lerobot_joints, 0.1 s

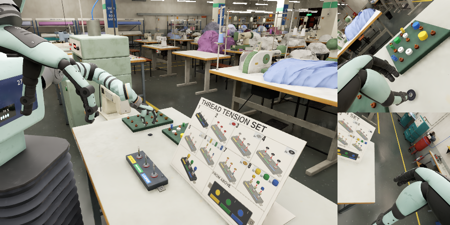R joints 105 94 -65 111 -117 98 -166, 466 -309 1225, 0 0 -100, 100 0 0, 81, tips 13 -10 103, 18 89 104, 3 90 105. L joints 3 80 -15 124 55 -84 115, 408 430 873, 9 -6 -99, -75 -66 -3, 33, tips 13 -17 105, 20 -62 105, 5 -62 105. Torso joints 252. Base. Camera 664 -575 1336, -14 92 -37, 99 15 -1
{"right_j1.pos": 105.2, "right_j2.pos": 94.4, "right_j3.pos": -65.1, "right_j4.pos": 111.1, "right_j5.pos": -116.7, "right_j6.pos": 98.0, "right_j7.pos": -166.2, "right_grip.pos": 100, "right_thumb_x.pos": 12.6, "right_thumb_y.pos": -10.3, "right_thumb_z.pos": 103.3, "right_index_x.pos": 17.8, "right_index_y.pos": 89.0, "right_index_z.pos": 104.3, "right_middle_x.pos": 3.4, "right_middle_y.pos": 89.6, "right_middle_z.pos": 105.3, "left_j1.pos": 2.5, "left_j2.pos": 79.9, "left_j3.pos": -15.3, "left_j4.pos": 124.1, "left_j5.pos": 55.3, "left_j6.pos": -83.7, "left_j7.pos": 115.2, "left_grip.pos": 40, "left_thumb_x.pos": 12.8, "left_thumb_y.pos": -16.9, "left_thumb_z.pos": 104.6, "left_index_x.pos": 19.8, "left_index_y.pos": -62.0, "left_index_z.pos": 105.0, "left_middle_x.pos": 5.1, "left_middle_y.pos": -62.2, "left_middle_z.pos": 105.1, "t1.pos": 252.4, "forward.pos": 0.0, "left.pos": 0.0, "turn_left.pos": 0.0}

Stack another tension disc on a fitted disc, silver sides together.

{"right_j1.pos": 105.2, "right_j2.pos": 94.4, "right_j3.pos": -65.1, "right_j4.pos": 111.1, "right_j5.pos": -116.8, "right_j6.pos": 98.1, "right_j7.pos": -166.2, "right_grip.pos": 100, "right_thumb_x.pos": 12.6, "right_thumb_y.pos": -10.3, "right_thumb_z.pos": 103.3, "right_index_x.pos": 17.8, "right_index_y.pos": 89.0, "right_index_z.pos": 104.3, "right_middle_x.pos": 3.4, "right_middle_y.pos": 89.6, "right_middle_z.pos": 105.3, "left_j1.pos": 0.7, "left_j2.pos": 74.6, "left_j3.pos": -17.3, "left_j4.pos": 120.3, "left_j5.pos": 47.9, "left_j6.pos": -80.8, "left_j7.pos": 117.0, "left_grip.pos": 42, "left_thumb_x.pos": 12.9, "left_thumb_y.pos": -17.0, "left_thumb_z.pos": 104.5, "left_index_x.pos": 20.4, "left_index_y.pos": -62.2, "left_index_z.pos": 105.3, "left_middle_x.pos": 5.1, "left_middle_y.pos": -61.9, "left_middle_z.pos": 105.0, "t1.pos": 252.4, "forward.pos": 0.1, "left.pos": 0.0, "turn_left.pos": 0.0}
